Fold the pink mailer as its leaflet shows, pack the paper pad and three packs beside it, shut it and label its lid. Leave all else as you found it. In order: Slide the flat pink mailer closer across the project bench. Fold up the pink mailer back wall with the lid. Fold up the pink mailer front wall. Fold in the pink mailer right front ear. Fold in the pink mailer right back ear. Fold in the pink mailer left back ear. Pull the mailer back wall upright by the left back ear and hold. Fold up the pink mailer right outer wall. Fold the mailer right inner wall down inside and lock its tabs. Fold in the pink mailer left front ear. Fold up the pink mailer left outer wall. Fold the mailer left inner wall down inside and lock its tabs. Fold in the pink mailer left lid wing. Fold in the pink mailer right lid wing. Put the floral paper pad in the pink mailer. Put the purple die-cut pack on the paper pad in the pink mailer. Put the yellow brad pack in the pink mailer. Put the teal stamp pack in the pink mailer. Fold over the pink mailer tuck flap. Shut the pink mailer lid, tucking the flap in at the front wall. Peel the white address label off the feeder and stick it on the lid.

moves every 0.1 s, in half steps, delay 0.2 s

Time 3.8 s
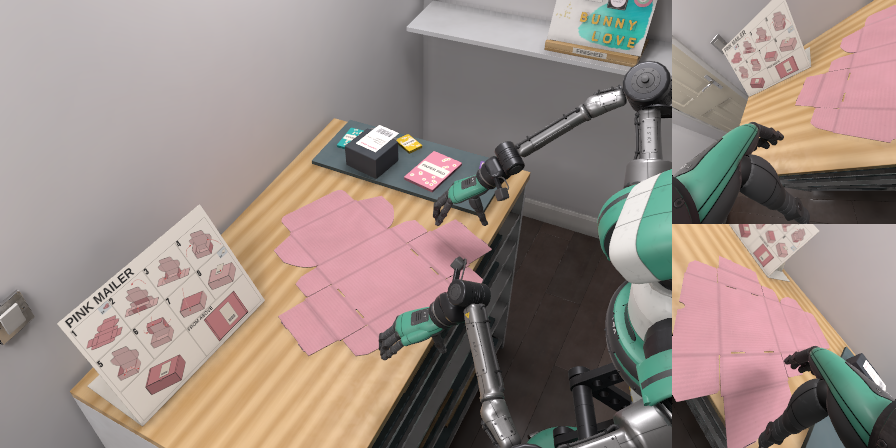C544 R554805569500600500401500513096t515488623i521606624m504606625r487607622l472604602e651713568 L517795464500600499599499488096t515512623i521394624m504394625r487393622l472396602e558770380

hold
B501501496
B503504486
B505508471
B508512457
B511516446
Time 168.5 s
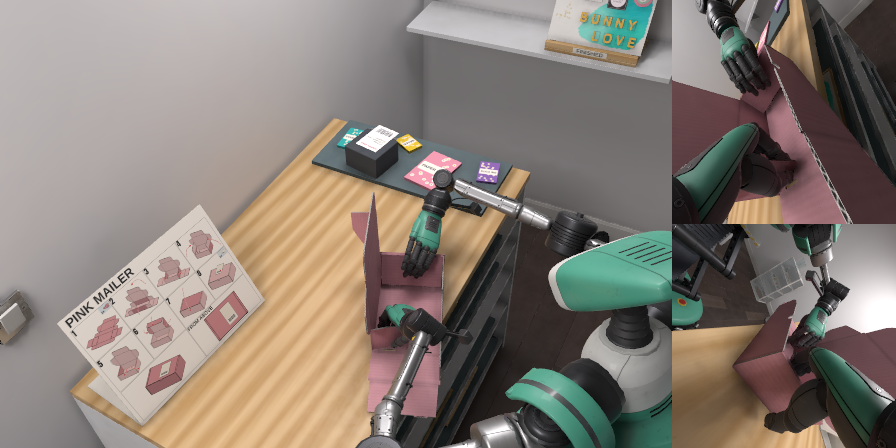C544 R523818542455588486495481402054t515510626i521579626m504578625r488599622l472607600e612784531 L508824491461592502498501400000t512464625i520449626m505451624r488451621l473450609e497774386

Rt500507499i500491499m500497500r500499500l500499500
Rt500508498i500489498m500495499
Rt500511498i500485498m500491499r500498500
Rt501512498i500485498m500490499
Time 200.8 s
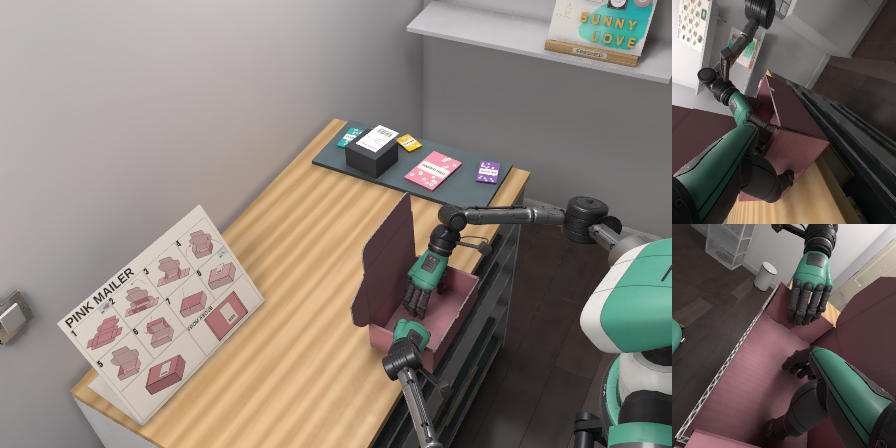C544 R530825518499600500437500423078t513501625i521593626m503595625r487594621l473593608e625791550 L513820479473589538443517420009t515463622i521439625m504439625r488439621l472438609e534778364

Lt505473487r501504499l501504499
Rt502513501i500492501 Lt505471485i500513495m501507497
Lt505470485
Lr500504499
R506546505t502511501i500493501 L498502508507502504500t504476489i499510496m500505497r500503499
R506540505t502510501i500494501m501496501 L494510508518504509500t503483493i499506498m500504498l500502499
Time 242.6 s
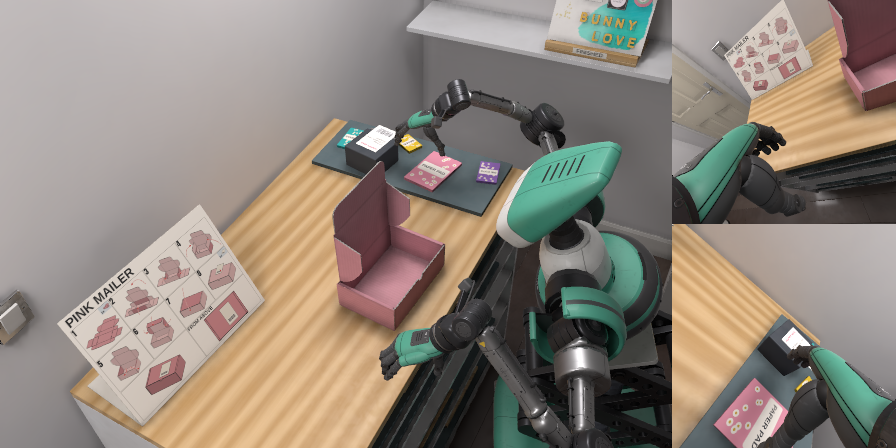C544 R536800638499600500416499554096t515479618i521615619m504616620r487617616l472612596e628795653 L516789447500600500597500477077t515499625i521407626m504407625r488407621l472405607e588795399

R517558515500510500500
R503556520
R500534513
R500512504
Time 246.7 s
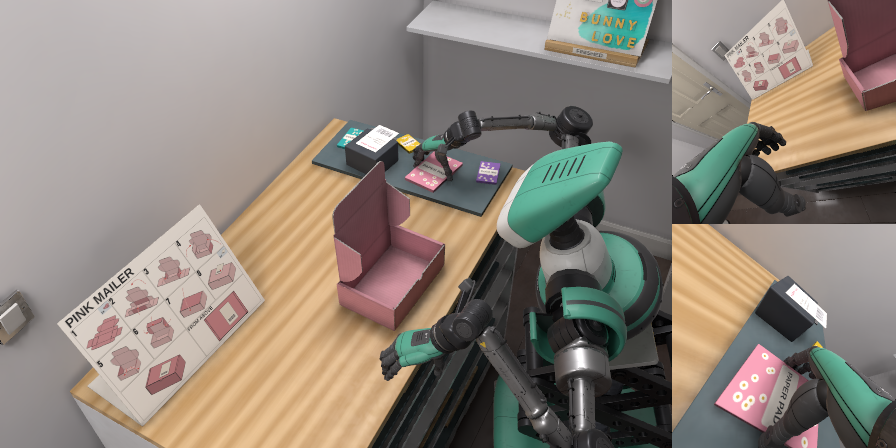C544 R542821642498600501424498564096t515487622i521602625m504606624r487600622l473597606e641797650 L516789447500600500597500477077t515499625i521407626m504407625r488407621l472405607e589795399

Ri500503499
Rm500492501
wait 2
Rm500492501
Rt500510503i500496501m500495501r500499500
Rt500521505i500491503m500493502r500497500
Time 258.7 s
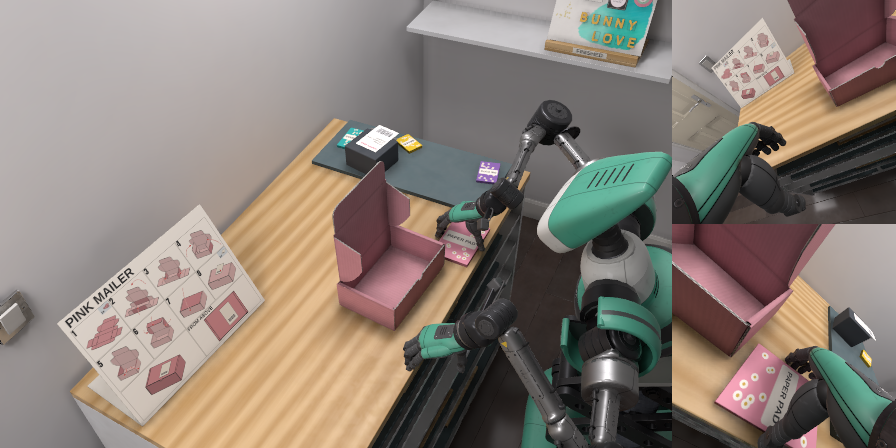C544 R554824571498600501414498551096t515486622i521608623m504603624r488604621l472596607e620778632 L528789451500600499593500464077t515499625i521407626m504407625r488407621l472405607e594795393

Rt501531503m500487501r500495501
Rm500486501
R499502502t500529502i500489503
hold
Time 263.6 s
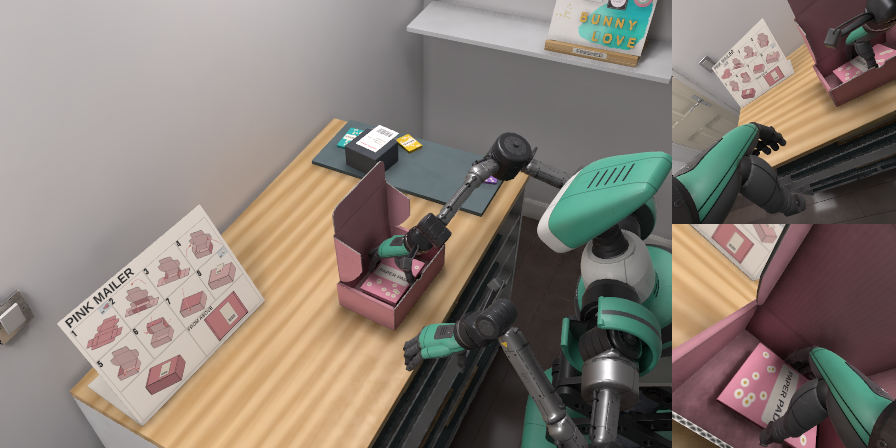C544 R508821536499600501415499552096t515491624i521604624m504603625r487603622l473598606e584773591 L528789451500600499593500464077t515499625i521407626m504407625r488407621l472405607e594795393

R502510501t500507502i500498501m500497501r500499500l500501500
Rt500499500i500501500m500501500r500501500
Rt500499500i500501500m500501500r500501500
Rt500499500i500501500m500502500r500502500l500502499
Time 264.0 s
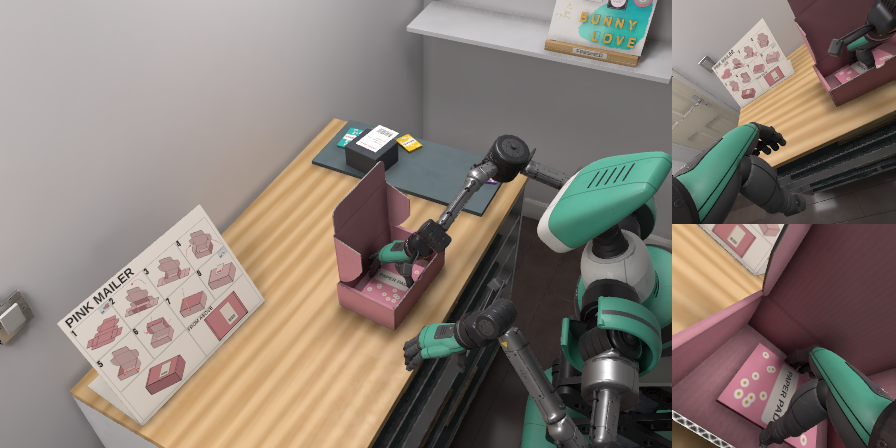C544 R508824536498600501415498552096t515489623i521605624m504604625r487604622l473598605e584774591 L528789450500600500593500464077t515499625i521407626m504407625r488407621l472405607e594795393

Rt500499500i500502500m500503501r500502500
Rt500496498i500505498m500506498r500506498l500505497
Rt500493497i500506497m500511496r500508496l500509495
R500502500t500496498i500505497m500510495r500505497l499509495
hold
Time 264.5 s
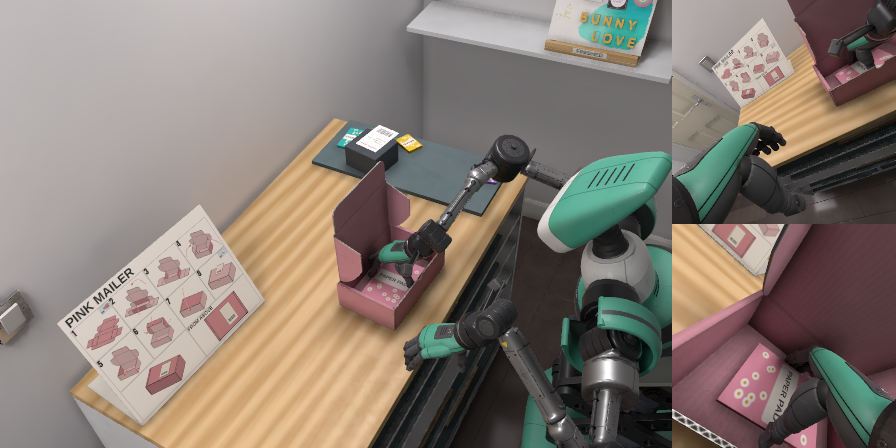C544 R508824536499600501415498552096t515485622i521608623m504608624r487609621l473602603e584774591 L528789450500600499593500464077t515499625i521407626m504407625r488407621l472405607e594795393

Ri500505497
Ri500506497
Ri500505497
Ri500503498
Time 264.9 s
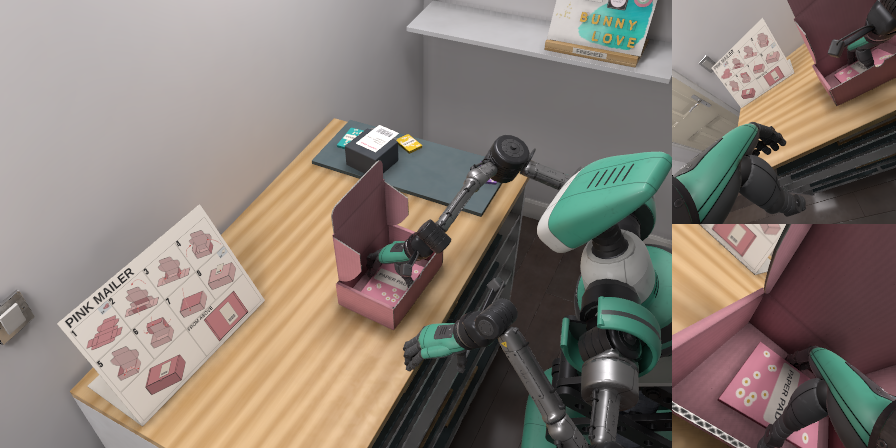C544 R508824536499600501415499552096t515483621i521610622m504615620r487612618l472608600e584774591 L528789451500600499593500464077t515499625i521407626m504407625r488407621l472405607e594795393

Rm500501500
Rm501500500
Ri501503498m500499500
Rm500499501
Rm500499501
Rm500498501
Rm500497501
hold
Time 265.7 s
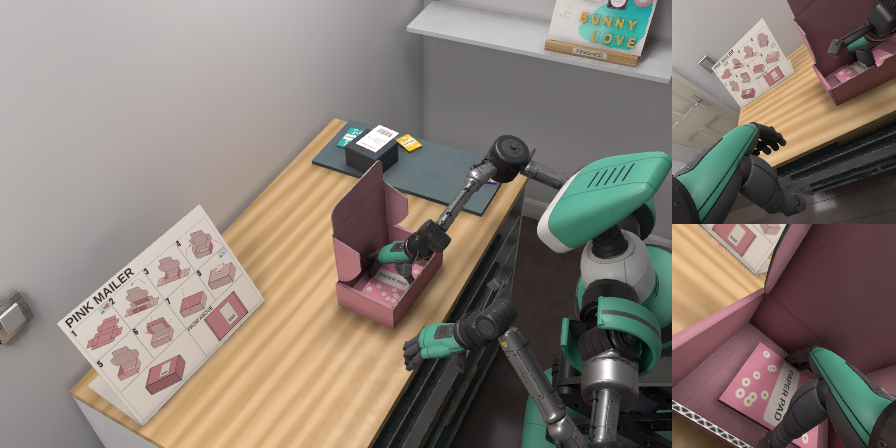C544 R508824536499600501415499552096t515482620i521609623m504613622r487612618l472608600e584774591 L528789451500600499593500464077t515499625i521407626m504407625r488407621l472405607e594795393

Ri500504498
Ri500505497
Ri500504497
R500494500i500503498
R501464498
R503432499e512470495
R504416500e514460489
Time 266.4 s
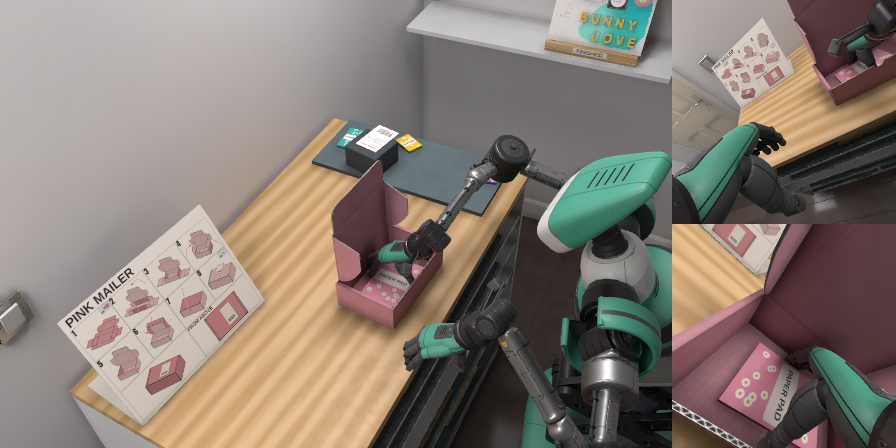C544 R508821536499600501415499552096t515482620i521609623m504612622r487612618l472608600e584773591 L528789451500600499593500464077t515499625i521407626m504407625r488407621l472405607e594795393

R511418496500498500500t501504502i500494502m500498502r500498502l500495504
R534430486500490500500t500509503i500489502m500492503r500492503l500490506
R558438478500484500500t500512503i500488501m500488502r500487503l500489506
R577450485500484500500t500510502i500496500m500488501r500488501
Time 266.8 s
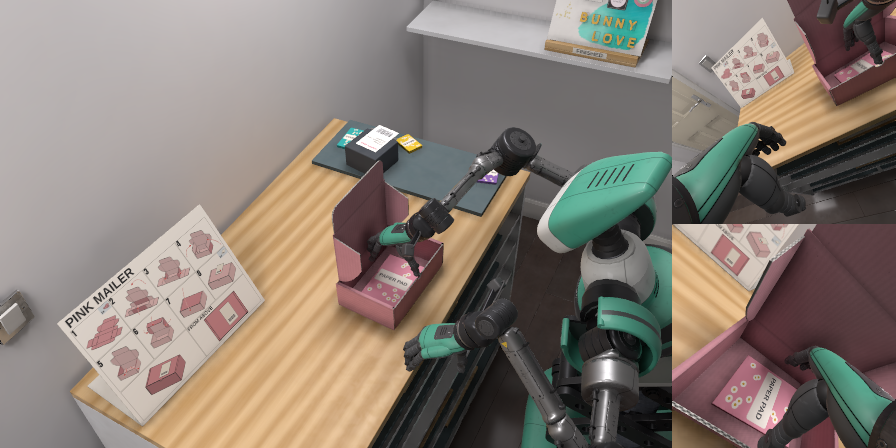C544 R511805535499600501413499550096t515486622i521601626m504609624r487609620l472603603e588766590 L528789450500600499593500464077t515499625i521407626m504407625r488407621l472405607e594795393

R584464502500486500500t500505501i500497500r500494500l500498501e535478547
R583484535m500494500r500495500l500499501e544484565
R580498563t500501500
R579502578t500503500m500499500
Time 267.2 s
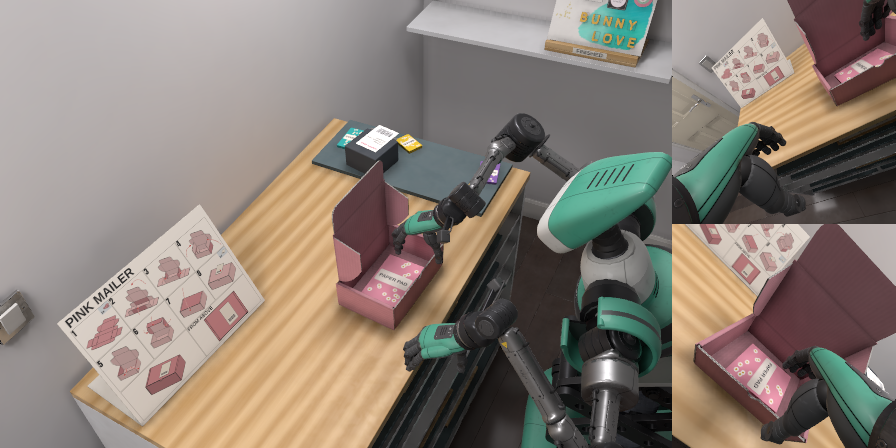C544 R528797536498600501409498541085t515496624i521594626m504596625r487597621l472597606e595761600 L528789450500600500593500464077t515499625i521407626m504407625r488407621l472405607e594795393

R577504582499502497500t500511501i500496500m500498500
R572506583t500502500i500499500m500499500
R566508587i500501500e577524579
R559510592501498498500e584530574
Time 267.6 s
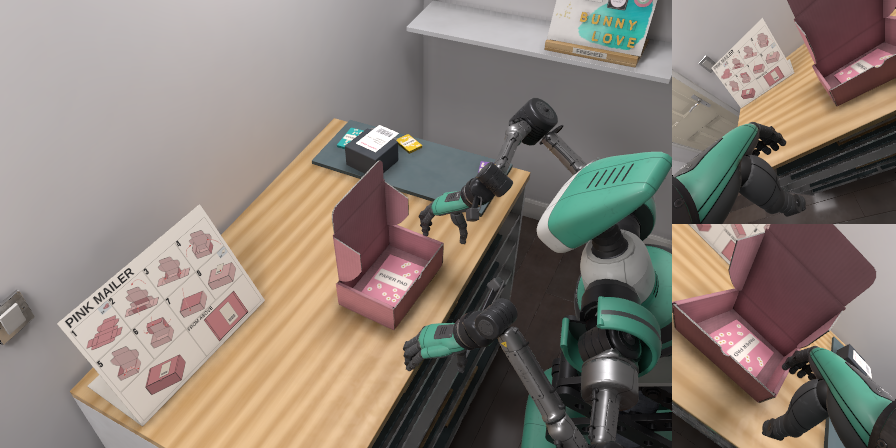C544 R545797553498600500409499542075t515503625i521592626m504594625r487595622l473594607e608765618 L528789451500600500593500464077t515499625i521407626m504407625r488407621l472405607e594795393

R552510596501496498500e588540569
R549512599501494498500e592550562
R547512598501494498500e596554553
R547512598501494498500e600556542
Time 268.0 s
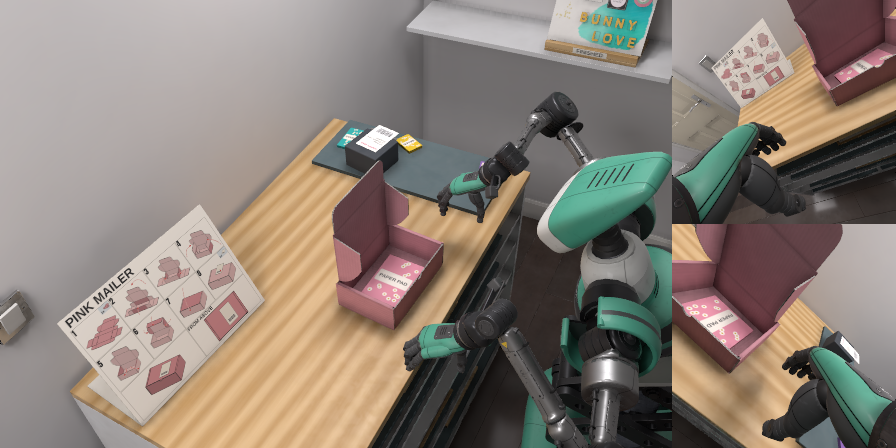C544 R556799574498600500408499539079t515500624i521594626m504594625r487595622l473594607e627773633 L528789451500600500593500464077t515499625i521407626m504407625r488407621l472405607e594795393

R545510597501494498500
R545510597500494500500
R545510597500494500500
R547510598500494500500
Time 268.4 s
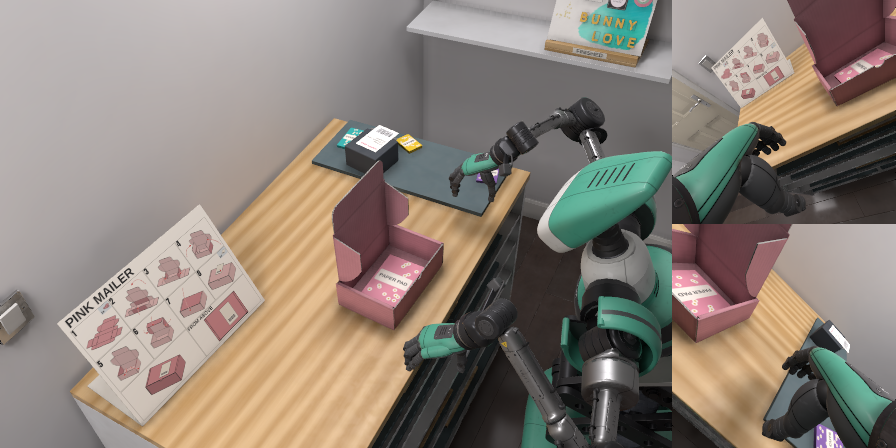C544 R566802595499600500406499535079t515500624i521594626m504594625r487595622l473594607e650786640 L528789451500600500593500464077t515499625i521407626m504407625r488407621l472405607e594795393

R545508597500494500500
R545510597501494498500
R544512594500494500500e569544483
R535520585500496500500e556540481
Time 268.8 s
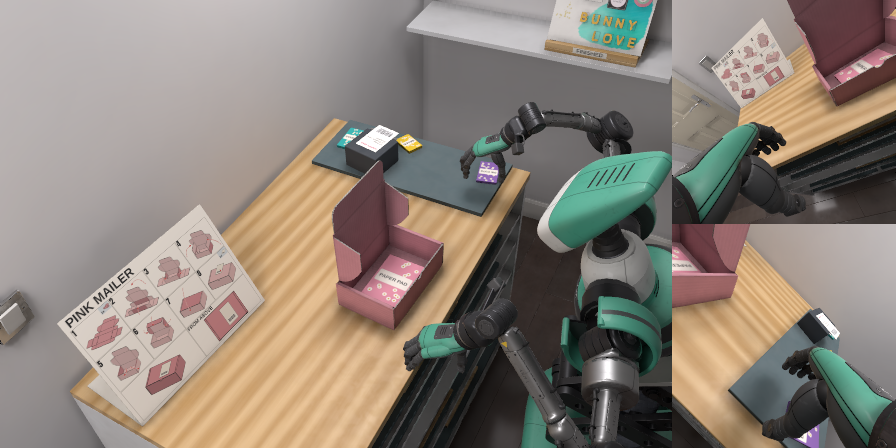C544 R576804617499600500405499531079t515500624i521594626m504594625r487595622l473594607e670797639 L528789451500600500593500464077t515499625i521407626m504407625r488407621l472405607e594795393

R525530571500496500500e544532480
R511546550e534526481
R501554534
R498536517
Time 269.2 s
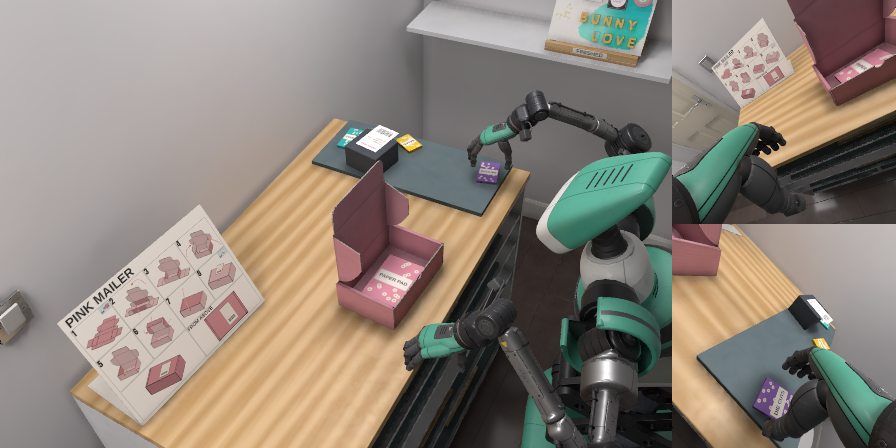C544 R582811633499600499404499528079t515500624i521594626m504594625r487595622l473594607e680805634 L528789451500600499593500464077t515499625i521407626m504407625r488407621l472405607e593795393

hold
hold
hold
R501500498
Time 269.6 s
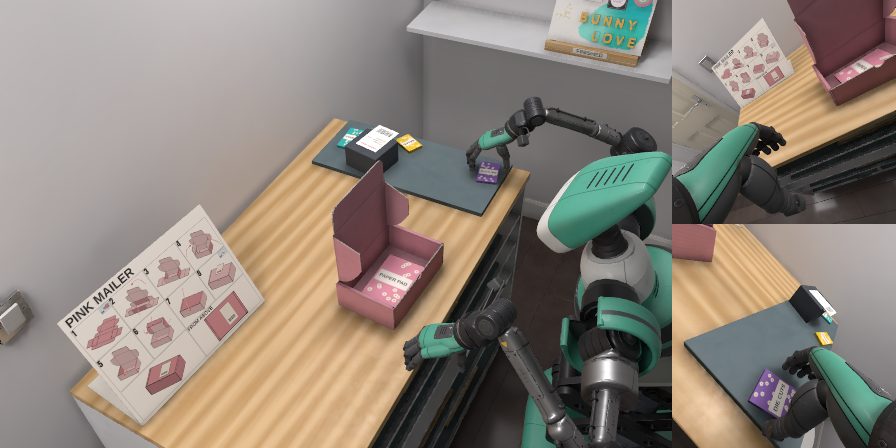C544 R582816635499600500404499528079t515500624i521594626m504594625r487595622l473594607e682806633 L528789451500600499593500464077t515499625i521407626m504407625r488407621l472405607e594795393

hold
R500502500
R498506499
R498508499
R498508499
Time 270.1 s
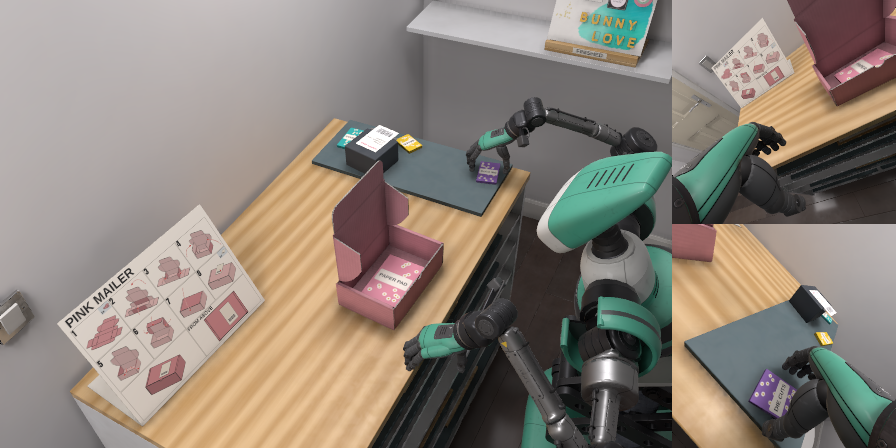C544 R582817635499600500404500528079t515500624i521594626m504594625r487595622l473594607e682806633 L528789451500600499593500464077t515499625i521407626m504407625r488407621l472405607e594795393

R498508499
R496510498
R498510499
R500510500
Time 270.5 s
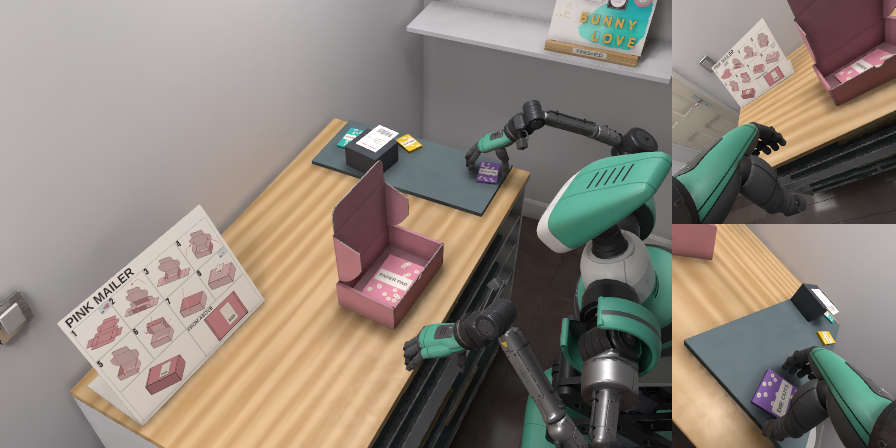C544 R581819635499600500404499528079t515500624i521594626m504594625r487595622l473594607e683806633 L528789451500600499593500464077t515499625i521407626m504407625r488407621l472405607e594795393

R500510500
R500510500
R500510500
R500498500m500501501
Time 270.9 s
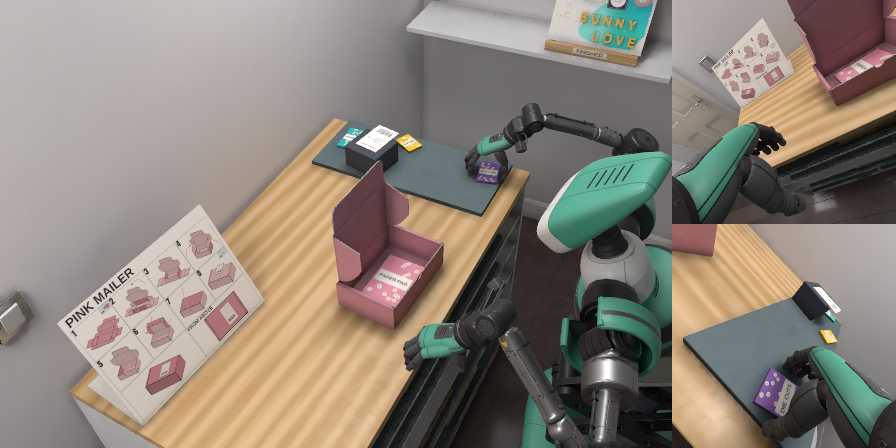C544 R581821635499600500404499528079t515500624i521594626m504593624r487595622l473594607e684806633 L528789450500600500593500464077t515499625i521407626m504407625r488407621l472405607e594795393

hold
hold
hold
hold
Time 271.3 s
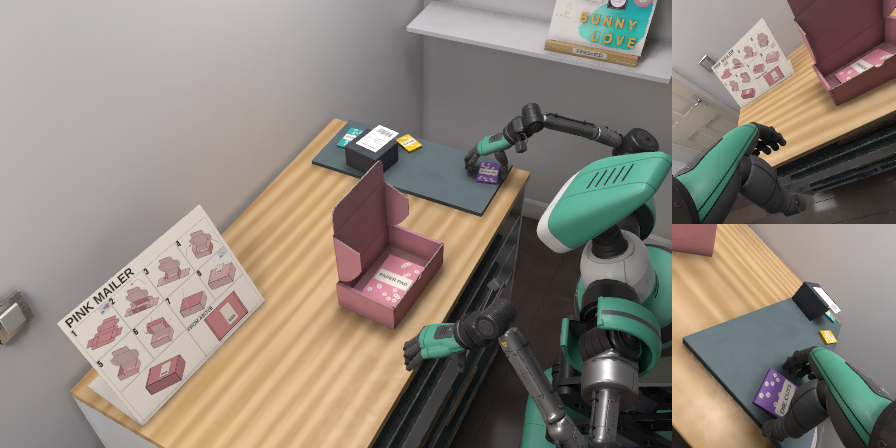C544 R581820635499600500404499528080t515499624i521594626m504594625r487595622l473594607e683806633 L528789451500600499593500464077t515499625i521407626m504407625r488407621l472405607e594795393

hold
Rt500503500i500498500m500497500r500497500l500496501
Rt500509500i500492500m500491500r500491500l500491502
Rt500512500i500489500m500488500r500488500l500487501
Rt500512500i500489500m500488500r500488500l499492499
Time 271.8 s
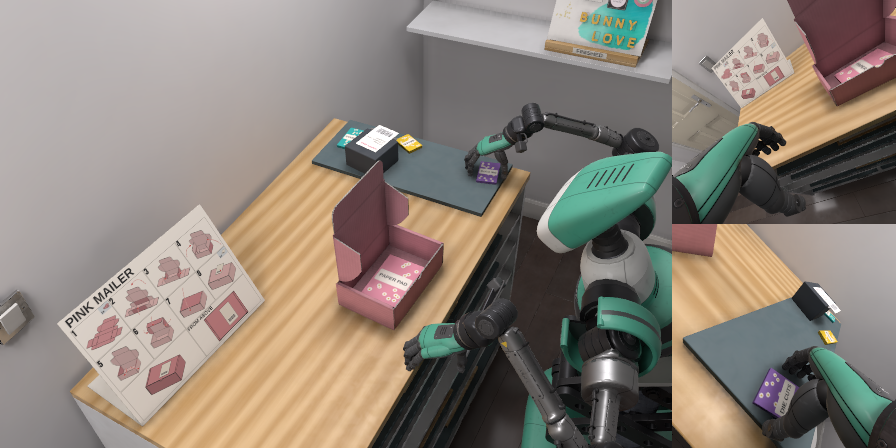C544 R581820635499600500404499528073t515503624i521590626m504591625r487591622l473587610e683806633 L528789451500600499593500464077t515499625i521407626m504407625r488407621l472405607e594795393

Rt500511500i500489500m500488500r500488500l499495498
Rt500510500i500490500m500493500r500495500
Rt500504500i500499500m500501500r500499500l500501500
Rt500511499i500499499m500501499r500499500
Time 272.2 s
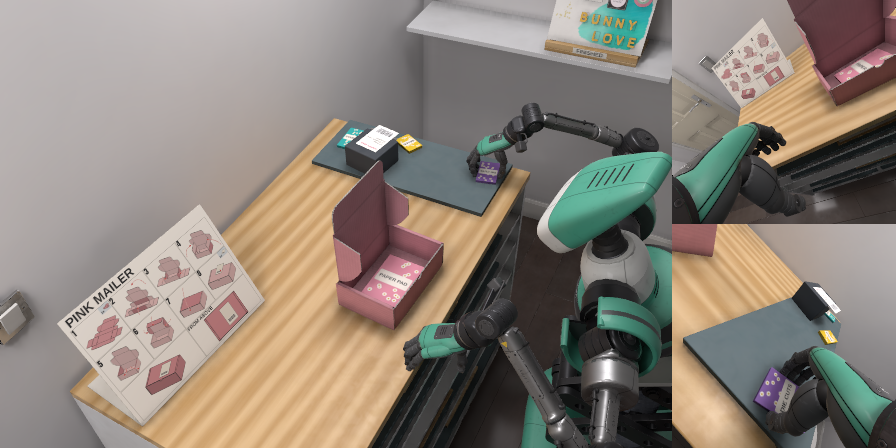C544 R581820635499600500404499528054t515510625i521579626m504579626r487578622l472579609e683806633 L528789451500600499593500464077t515499625i521407626m504407625r488407621l472405607e594795393

Rt501516498i500496499m500500499
R500502500t500514498i500494499m500498499
Rt500515498i500490499m500494499l500497500
R500502500
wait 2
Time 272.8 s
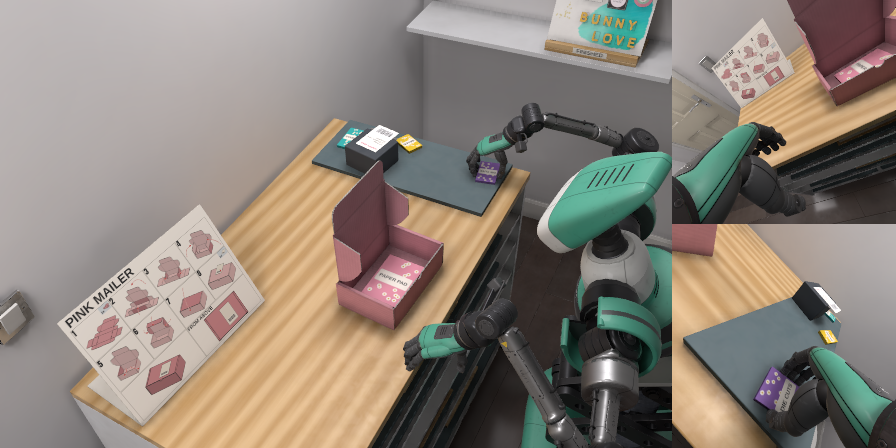C544 R581820635499600500404500528053t516513624i521580625m504580625r487579622l473577609e683806633 L528789450500600499593500464077t515499625i521407626m504407625r488407621l472405607e594795393

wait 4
R502482501
R499460497
R488448478
R479448458502502501500
R468450439502506501500
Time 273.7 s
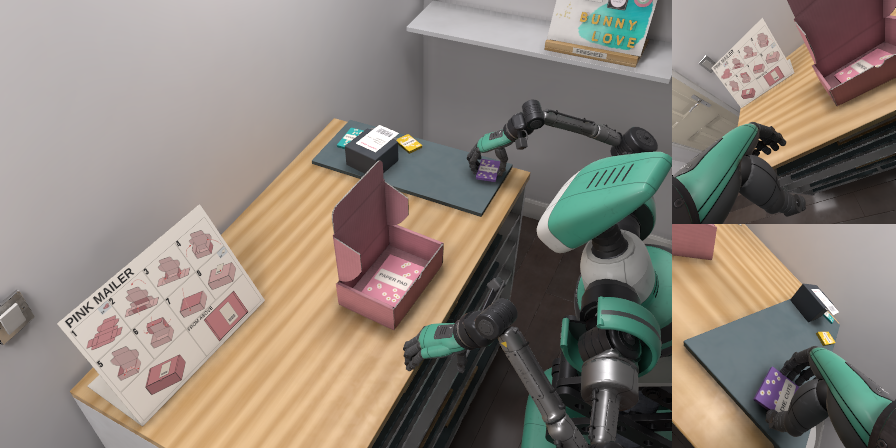C544 R580814633499600499404499528053t516513624i521580625m504580625r487579622l473577609e680804635 L528789451500600499593500464077t515499625i521407626m504407625r488407621l472405607e594795393

R461452426500508500500t499515498m500496500r501497499
R459456421500506500500
R458460418501506498500
R457470416500506500500
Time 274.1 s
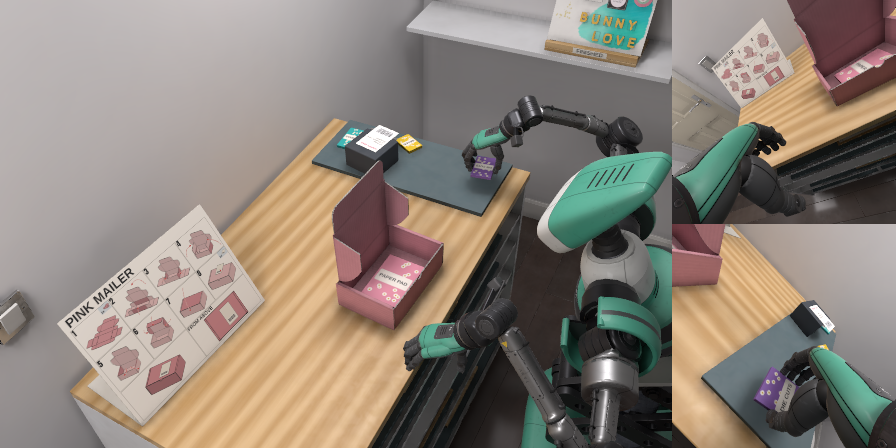C544 R573804620499600500405499532053t515513624i521580625m504580625r488578621l473577609e666796640 L528789451500600499593500464077t515499625i521407626m504407625r488407621l472405607e594795393

R456480415500506500500e417450501
R456488415500508500500e416448493
R454490414500508500500e412446484
R453494411500508500500
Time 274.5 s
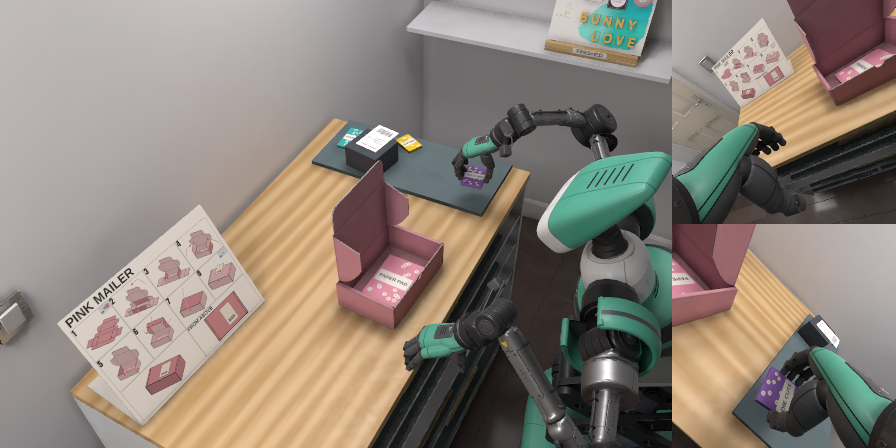C544 R564798601499600501407499536053t514513624i521580625m504581626r488577621l473577609e647785640 L528789451500600499593500464077t515499625i521407626m504407625r488407621l472405607e594795393

R453494411500508500500
R453494411499506502500
R453492411499506502500e415454450
R453492411500508500500e419454443
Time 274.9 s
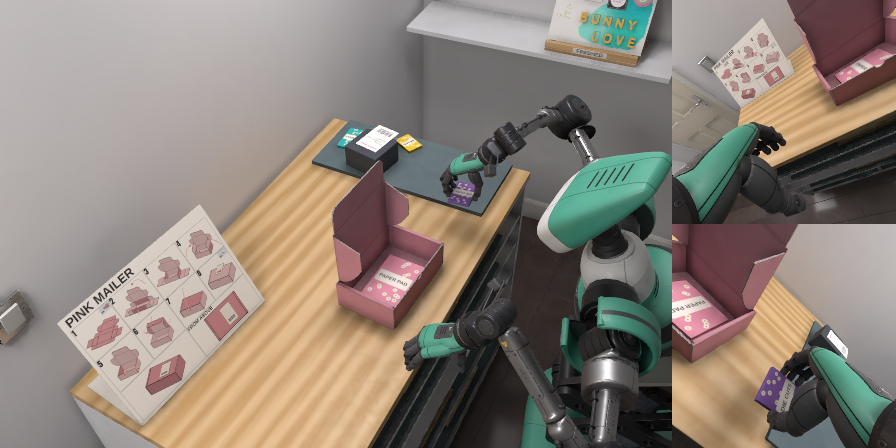C544 R553797582499600501409499542053t514513624i521580625m504581626r488577621l473577609e626775633 L528789451500600499593500464077t515499625i521407626m504407625r488407621l472405607e594795393

R452492413500508500500e419462434
R448494416t502515498m500494498r499500500e425470431
R443498417499504502500e431478429
R440498420499504502500e435482425
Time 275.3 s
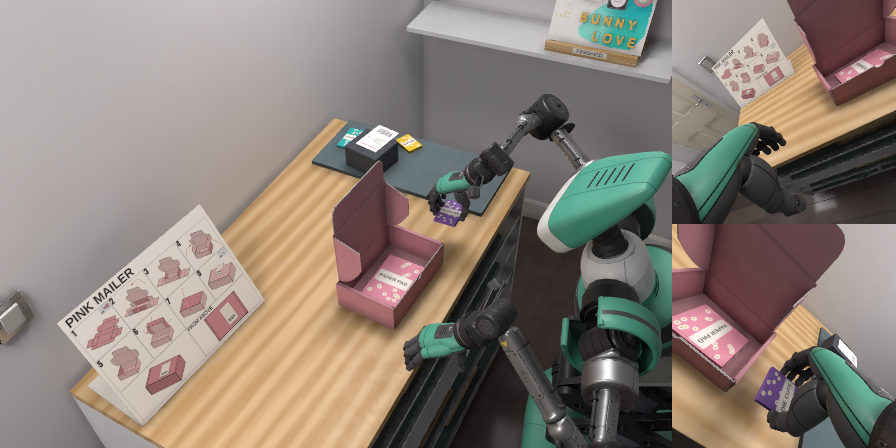C544 R543796562500600501412499547053t514513624i521580625m504581626r488577621l473577609e609766620 L528789450500600499593500464077t515499625i521407626m504407625r488407621l472405607e594795393

R436502423499504502500e441486421
R431502427e446494421
R428504434499502502500e451498419
R421510444
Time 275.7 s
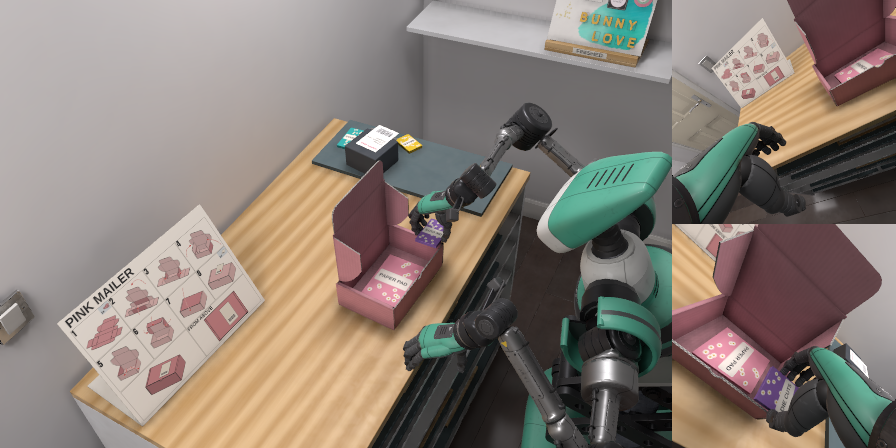C544 R529796545499600501413499549053t515513624i521580625m504580625r487577621l473577609e595763602 L528789451500600499593500464077t515499625i521407626m504407625r488407621l472405607e594795393

R419514457
R446510477
hold
hold
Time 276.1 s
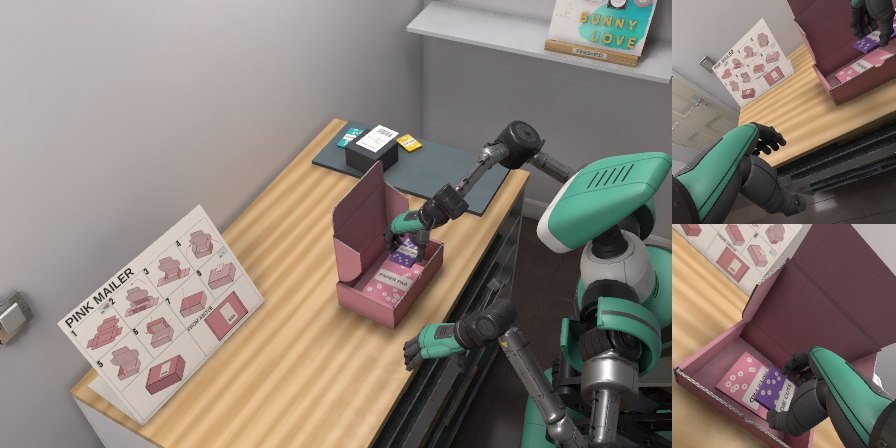C544 R513799533500600501413500550053t515513624i521580625m504580625r487577621l473577609e587765588 L528789450500600499593500464077t515499625i521407626m504407625r488407621l472405607e594795393

hold
hold
Rt500515498m501495499
R493516505
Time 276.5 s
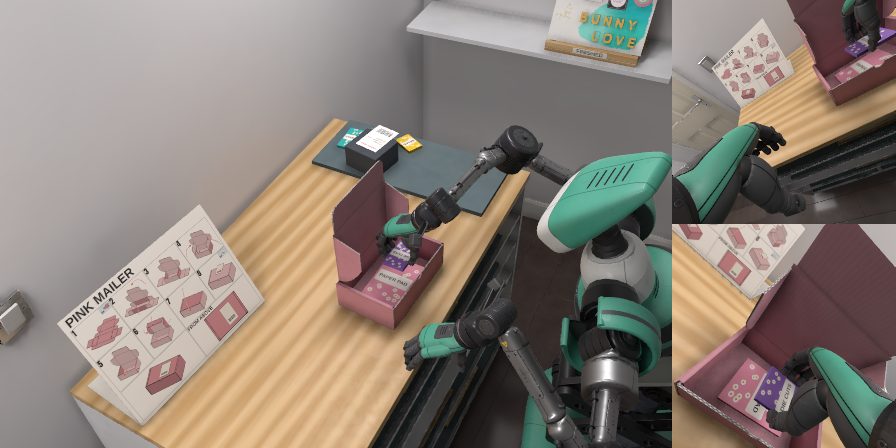C544 R512799533499600500413499550053t515513624i521580625m504580625r487577621l473577609e587765588 L528789451500600499593500464077t515499625i521407626m504407625r488407621l472405607e594795393

R485542512
R481562515
R485566512e492524512
R491564509e493520510
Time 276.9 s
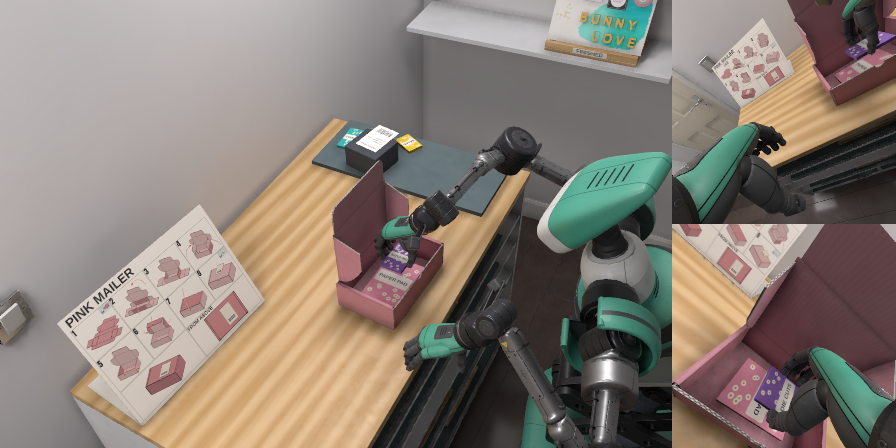C544 R509807535499600500413499550053t515513624i521580625m505580625r487577621l473577609e586769590 L528789451500600499593500464077t515499625i521407626m504407625r488407621l472405607e594795393

R496556504e494522508
R500544500e496516507
R500536500
R500516500t500507500i500495500m500497500
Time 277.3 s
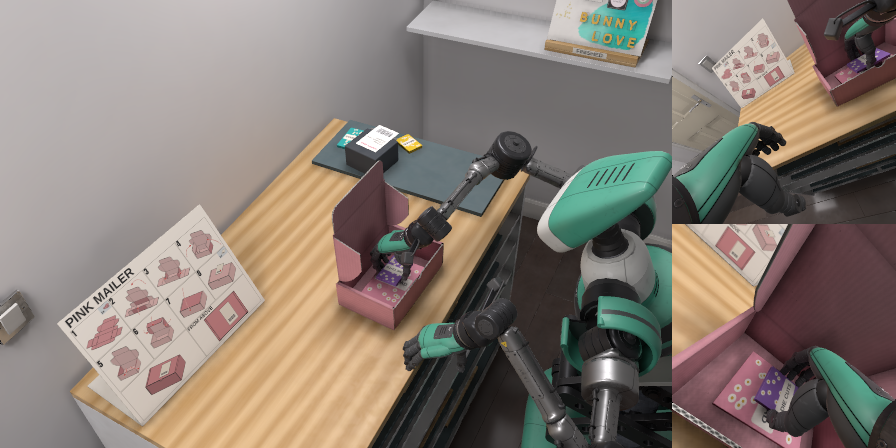C544 R508818536499600500413499550053t515513624i521580625m505580625r487577621l473577609e585773592 L528789450500600499593500464077t515499625i521407626m504407625r488407621l472405607e594795393

Rt499500500i500501500m500501500
R502506501t500499500r500501500l500501500
Rt500499500i500502500m500502500r500502500l500502500
Rt500498500i500502500m500502500r500503500l500503500
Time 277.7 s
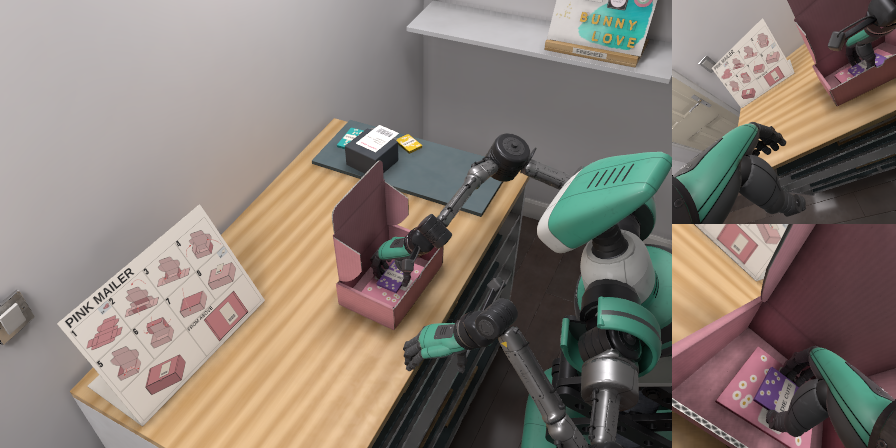C544 R508821536498600501413498550055t515512624i521582625m505581625r487578621l473577609e585774592 L528789451500600500593500464077t515499625i521407626m504407625r488407621l472405607e594795393

Rt500497500i500503500m500503500r500503500l500504500
Rt499491500i500507500m500508500r500511500l500512500
Rt499490500i500506500m499509500r500510501l501509500
Rt499489500i500503500m499508500r501506501l501504500
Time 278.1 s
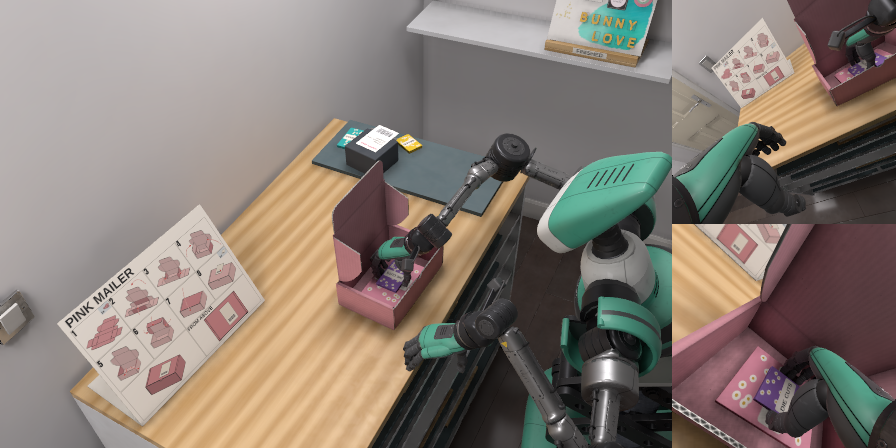C544 R508821537499600500413499550058t516511624i521585625m505584625r487582621l473582609e585774592 L528789451500600499593500464077t515499625i521407626m504407625r488407621l472405607e594795393

Rt499492500m499505500l500502499
hold
Rt500499500m500501501
Rt501506500i500497500m500499500
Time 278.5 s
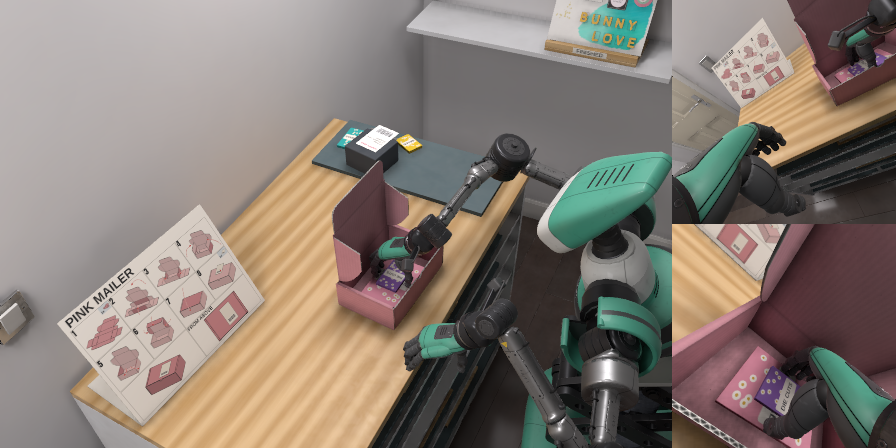C544 R508821536498600500413498550076t515500624i521590625m504591625r488590622l473589609e585774592 L528789450500600499593500464077t515499625i521407626m504407625r488407621l472405607e594795393

Rt501513500i500495500m500497500
Rt501517500i500493500m500495500r500495500l499502499
Rl499499500
Rt501511500i500496500m500498500
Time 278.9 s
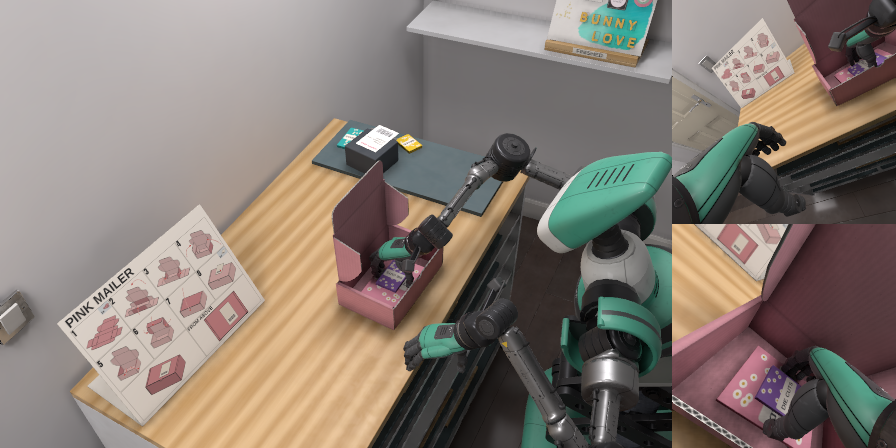C544 R508821536498600501413498550070t515504624i521587625m504589625r488589622l474588609e585774592 L528789450500600500593500464077t515499625i521407626m504407625r488407621l472405607e594795393

Rt501503500i500500501m500501500
Rt501500500i500501500
Rt500499500i500502500m500502500
Rt500498500i500503500m500502501
R500486500t500499500m500500501r500505500l499504499
R503454499l499508498
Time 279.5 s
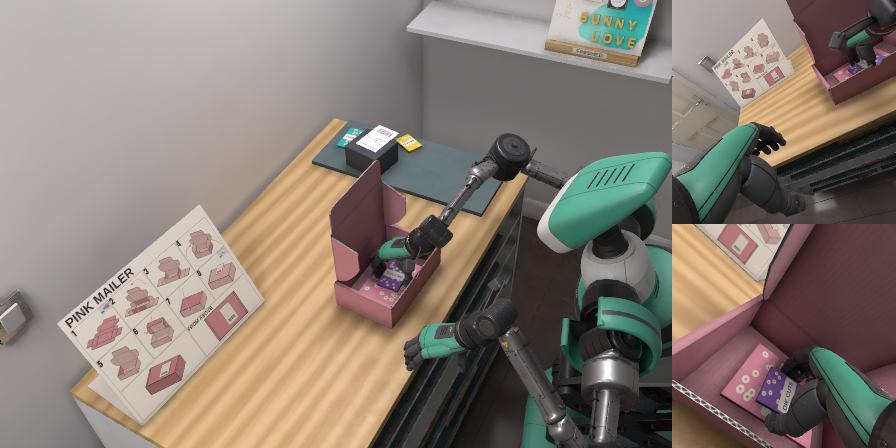C544 R508821536498600501413498550064t515508624i521585625m504589625r488585622l473584611e585774592 L528789450500600499593500464077t515499625i521407626m504407625r488407621l472405607e594795393

R512426495501502498500t500497500i500502500m501500500l499506498
R526420488501504498500m500501500l499505498
R530438489500506500500e513466491
R519472494
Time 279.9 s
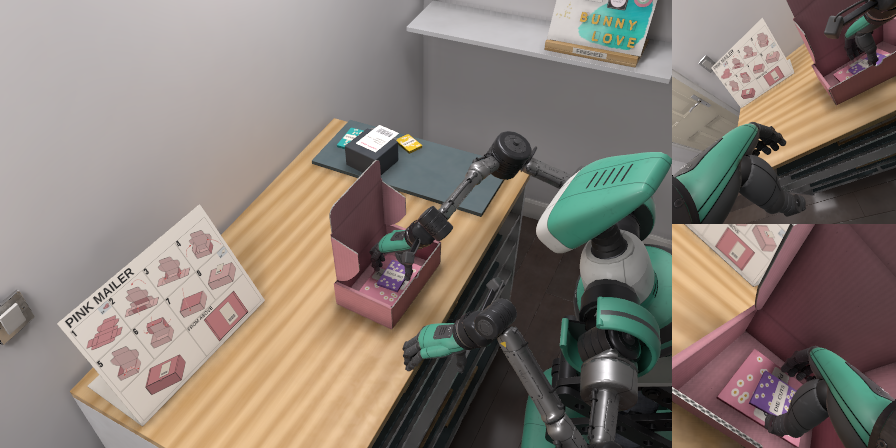C544 R510810536499600501414499551068t515506625i521589626m504589626r488590622l473588609e586769590 L528789451500600499593500464077t515499625i521407626m504407625r488407621l472405607e594795393

R504494500
hold
hold
hold
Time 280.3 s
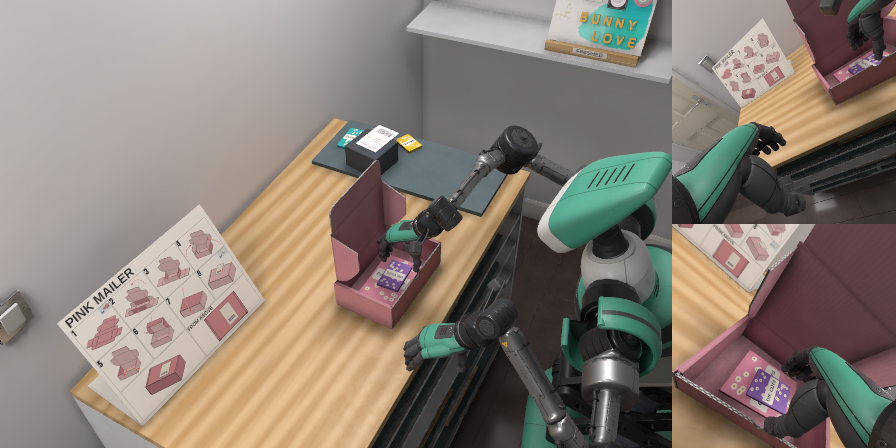C544 R513805534499600501415499553070t515504625i521589626m504590626r488590622l473588609e587766590 L528789451500600499593500464077t515499625i521407626m504407625r488407621l472405607e594795393

R532474494500508500500
R561452495500514500500t500496500i500504500m500503500r500503500l499507498
R573460519500514500500t500491500i500509500m500509500r500509500l499510496
R576480550501512498500t500488500i500511500m500512500r500511500l500508497
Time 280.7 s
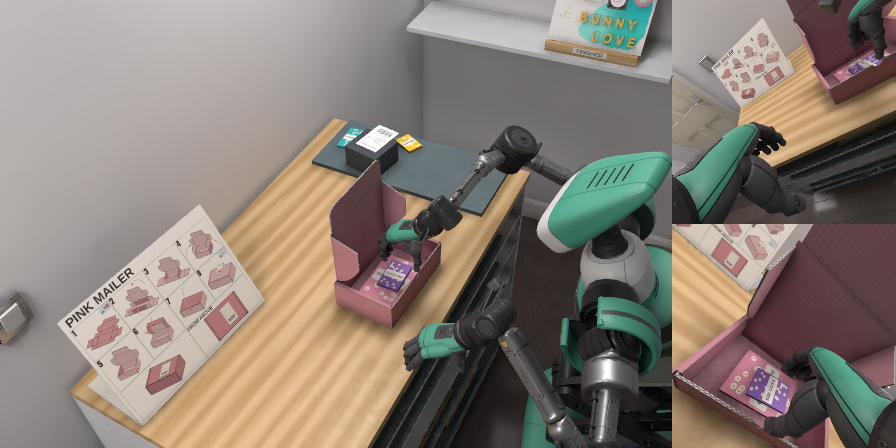C544 R517801534499600501417499556071t515504625i521589626m504590626r488590622l473588609e589764590 L528789451500600499593500464077t515499625i521407626m504407625r488407621l472405607e594795393

R576494572499510497500i500508500l500507497e544492576
R573500582501508498500l499507497e559486579
R568502583501508498500e568484575
R560502584501508498500r500501500e567496572
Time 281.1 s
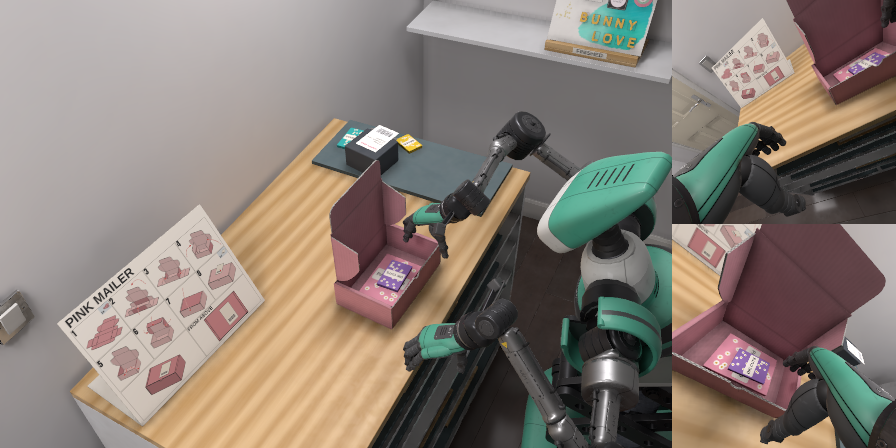C544 R533797545499600500422499562095t515492624i521602626m504602626r488602622l473598606e599761605 L528789451500600500593500464077t515499625i521407626m504407625r488407621l472405607e594795393

R540502590499508497500e560512568
R520504598499508497500e553524563
R503504605501508498500e552528557
R493504606501508498500e547528549
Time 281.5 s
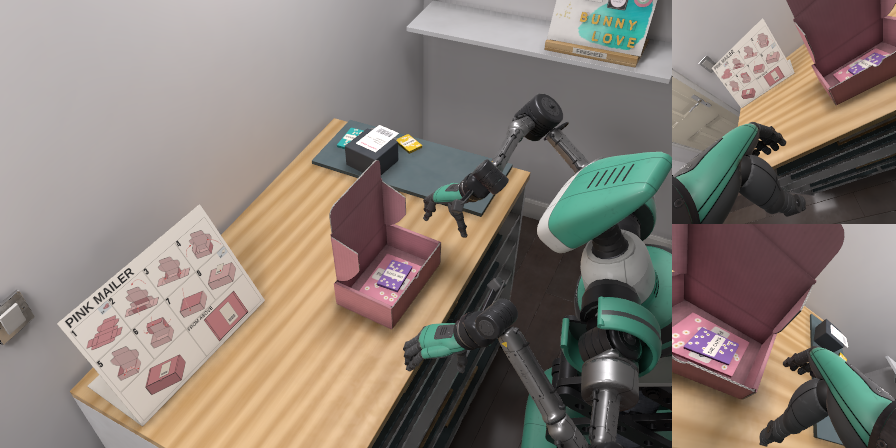C544 R543797564499600500426499567095t515491624i521600626m504602626r488602622l472601604e612763620 L528789450500600500593500464077t515499625i521407626m504407625r488407621l472405607e594795393

R491504606500508500500e543528540
R491506606500510500500e544530538
R491506606502508501500e540528531
R490504605502508501500e538524526
